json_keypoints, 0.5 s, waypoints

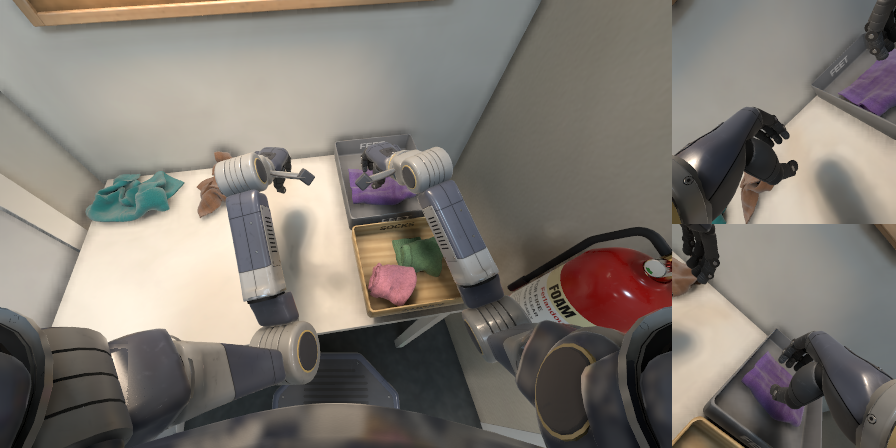R 578 -91 976, 22 8 -97, 92 32 23, 36, tips 15 21 124, 21 72 125, 4 73 125, -13 73 122, -28 74 109. L 563 131 978, 19 -1 -98, -98 7 -19, 36, tips 15 -21 124, 21 -72 125, 4 -72 125, -13 -73 122, -27 -75 109. Base. Head 0 58. Camera 103 -1 1507, 53 0 -85, 0 -100 0
{"right": {"points": [552.6, -101.1, 1092.5, 552.7, -100.4, 969.2, 604.2, -82.5, 982.2], "thumb": [14.9, 21.3, 124.1], "index": [21.2, 72.1, 125.1], "middle": [4.1, 72.6, 125.2], "ring": [-12.5, 73.2, 121.8], "little": [-27.8, 74.5, 109.4]}, "left": {"points": [540.7, 132.1, 1095.4, 536.1, 132.6, 972.3, 590.8, 128.5, 982.9], "thumb": [15.2, -21.4, 124.2], "index": [21.2, -72.2, 125.4], "middle": [4.0, -72.4, 125.4], "ring": [-12.5, -72.7, 121.9], "little": [-27.5, -74.9, 109.0]}, "base": [0.0, 0.0, 0.000], "head": [-0.001, 1.012]}

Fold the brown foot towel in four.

{"right": {"points": [510.5, 43.1, 1073.6, 520.9, 50.9, 951.1, 565.5, 79.4, 969.5], "thumb": [15.0, 21.0, 124.1], "middle": [4.1, 72.7, 125.2], "ring": [-12.5, 73.2, 121.7], "little": [-27.8, 74.6, 109.4]}, "left": {"points": [508.8, 327.1, 1078.8, 510.4, 327.0, 955.6, 565.0, 328.4, 969.1], "thumb": [15.3, -21.2, 124.2], "index": [21.2, -72.7, 125.4], "middle": [4.1, -72.8, 125.4], "ring": [-12.5, -72.8, 121.8], "little": [-27.5, -75.1, 109.0]}, "base": [0.0, -0.1, 0.000]}
